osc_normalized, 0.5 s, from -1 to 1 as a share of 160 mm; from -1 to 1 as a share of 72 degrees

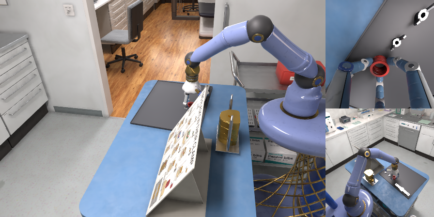R 553 -22 34, 1 0 -100, 100 8 1, 36, tips 0 -26 146, 23 13 146, -22 12 146. Base. Camera 437 1064 779, 19 -80 -57, -98 -21 -4

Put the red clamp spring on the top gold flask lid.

[-0.059, 0.054, 0.501, 0.000, 0.000, 0.000, 0.71, 0.000, 0.024, -0.011, -0.030, -0.013, -0.013, 0.020, -0.017, -0.013, 0.000, 0.000, 0.000]
